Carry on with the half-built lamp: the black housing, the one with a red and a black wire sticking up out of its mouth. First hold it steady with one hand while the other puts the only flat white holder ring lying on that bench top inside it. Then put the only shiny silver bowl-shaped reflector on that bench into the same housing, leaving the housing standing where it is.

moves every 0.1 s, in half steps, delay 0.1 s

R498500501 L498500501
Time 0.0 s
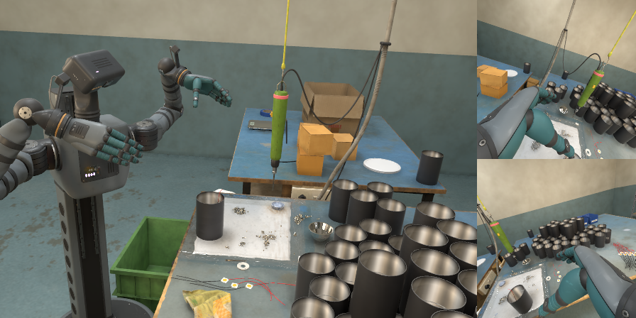C522 R437592493554561558578488439096t515488623i521606624m504606625r487607622l472604602e354621466 L487586587534557425407509464096t515512623i521394624m504394625r487393622l472396602e444612658

R498494501 L498494501
R498480501e500482500 L496480501e500480500
R496464501e500464500 L496464501e500464500
R496454501e502456499 L496454501e500454500
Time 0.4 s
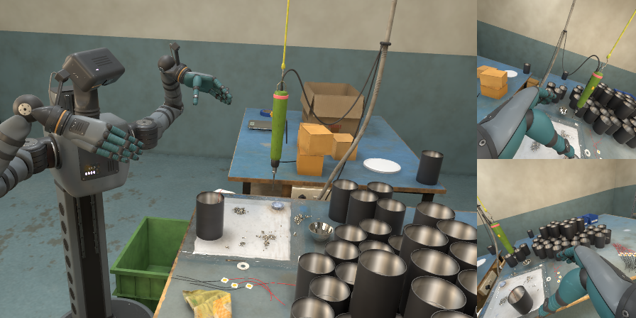C522 R438589493554561558579488439096t515488623i521606624m504606625r487607622l472604602e355619466 L487582587534557425407509464096t515512623i521394624m504394625r487393622l472396602e444610658

R496450501e504454499 L496450501e500452500
R498452501e502454499 L499452502e500454500
R498464501e496462501 L498464501e500462500
R498480501e494478500 L498480501e502480501
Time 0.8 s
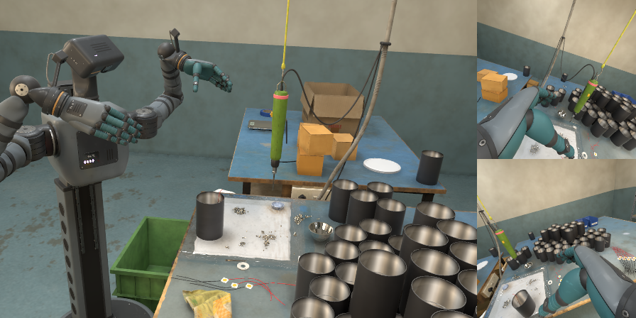C522 R438579493554561558579488439096t515488623i521606624m504606625r487607622l472604602e355609466 L487572587534557425407509464096t515512623i521394624m504394625r487393622l472396602e444599658

hold
hold
hold
hold
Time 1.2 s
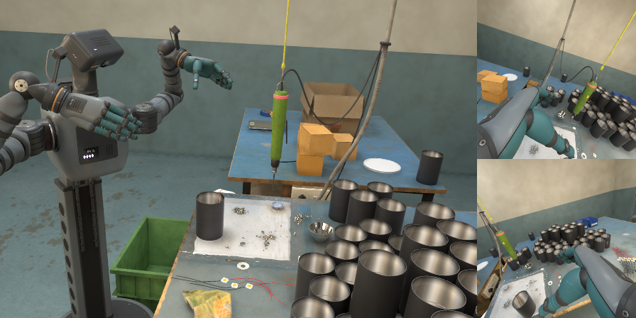C522 R438577492554561557578488439096t515488623i521606624m504606625r487607622l472604602e354606466 L487571587534557425407509464096t515512623i521394624m504394625r487393622l472396602e444597658

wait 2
Li501500500r500511501l500502501
Li502500500m501500500r500542494l502524507
Li502500500m502500500r502563467l506554496
Lr503550448l507560468
Ll505537455
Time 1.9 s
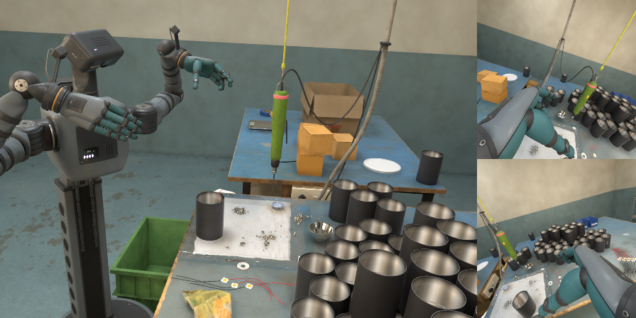C522 R438577493554561558578488439096t515488623i521606624m504606625r487607622l472604602e354606466 L487571587534557425407509464096t515512623i523395624m505394625r488439612l474425609e444597658

Ll501510466
Ll500500486
Li500502501r500499495l500499494
R503508503 L504508491502504501500t500494501i500509501m500506500
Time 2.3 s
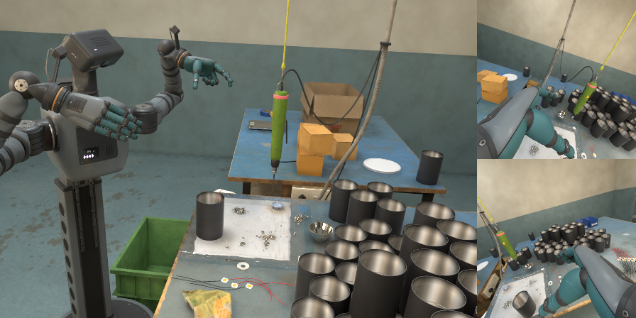C522 R438577493554561558578488439096t515488623i521606624m504606625r487607622l472604602e354606466 L487571587534557425407509464096t515512623i523394624m506394625r490461570l478462563e444597658

R514522505501498502500 L516520475507508504500t500489501i500514501m500512500
R527538509503496503500 L530536457514514507500t500488501i501512500m500512500
R536550511503496503500 L537548443519520508500t500487500i501510500m500512500
R539558516503494503500 L536558433519522509500t500488500i500511500m500512500
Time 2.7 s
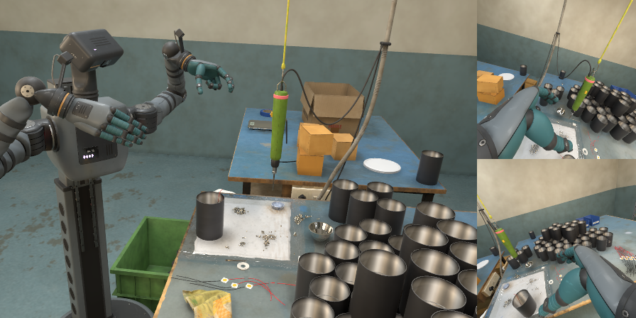C522 R441582494552562559580490440096t515488623i521606624m504606625r487607622l472604602e356608466 L490575582528562427405508471080t515502624i523408626m506405625r490460566l479461560e448596657

R539564523505494503500 L531562430520522507500t500487500i500511500m500512500
R538568525505494505500 L524566427520522507500t500497500i500500499m500501500
R536568526505494503500 L520570427520522507500t501486499i500505499m500505499r500500498l500500498
R536568526504494501500 L519572429520522505500t500499500i500503500m501503500r500499500l501500500
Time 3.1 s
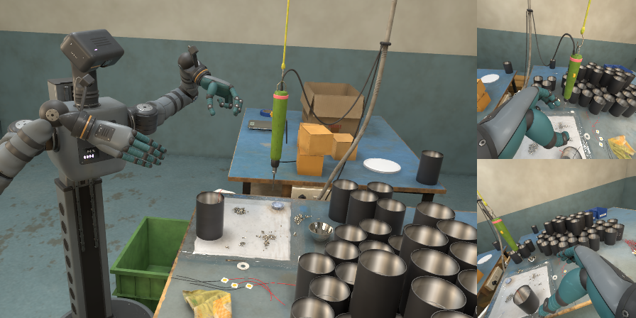C522 R450596498547561563583494444096t515488623i521606624m504606625r487607622l472604602e360616467 L497590567511575435401505489055t515488624i524419625m506417625r490460566l479461560e461593651

R534568526504494501500 L515572432521520503500t500498500m500505500r500500501
R532568529504496501500 L516574434521518503500t500492499i500505500m500505500r499500500l501500500
R532570529504498501500 L516578434521516503500t501477496i499511499m500510498r500500497l500500498
R530572529504498501500 L516578436521514501500t500502500i500499500m501500500r500499500l499500500
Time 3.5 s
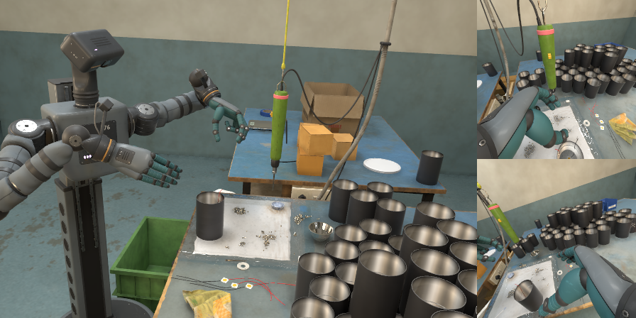C522 R459612504544559567585497447096t515488623i521606624m504606625r487607622l472604602e364625469 L502607551498585447400501506045t515483624i524423625m506422625r490460566l479461560e477596639

R528572528504498501500 L517578438520514499500m500497500r500500501l500500501
R525570531 L515580438520512499500m500495501
R523570533502498499500 L515580438520510497500
R523570533504500499500 L517580438518510497500
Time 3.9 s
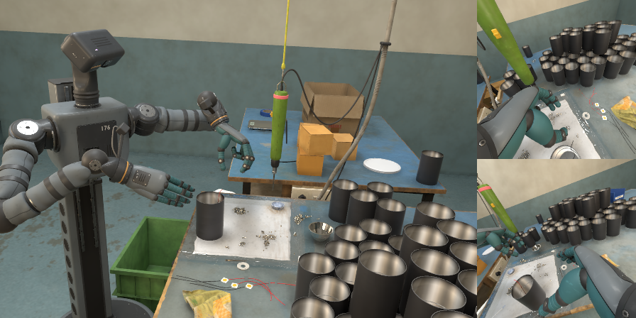C522 R466628511542558570586499449096t515488623i521606624m504606625r487607622l472604602e367634473 L506625538492592462401498516046t515483624i524423625m506422625r490460566l479461560e490613620

R523572533504500499500 L517580440518510497500
R522570538504500499500 L517580440517510495500
R520570536503502497500 L517580440517508495500e502532437
R520570536501504498500 L515582440517508493500e499526434
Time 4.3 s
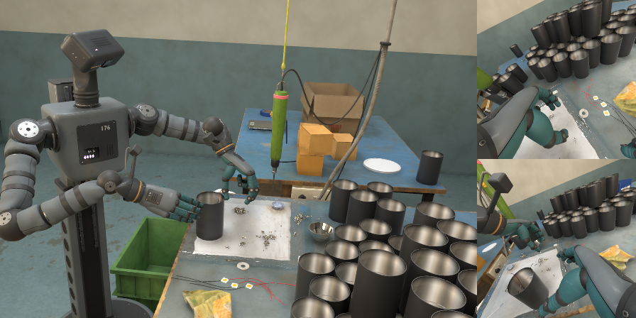C522 R472644519542556572586501449096t515488623i521606624m504606625r487607622l472604602e370643479 L510644525491597477403497524048t515485624i524422625m506422625r490460566l479461560e492623604

R518568537501504498500 L515582440516508492500
R514560536 L513578447516508492500
R510552530502502499500 L511570454516508490500
R507542525502502499500 L509558463514506490500
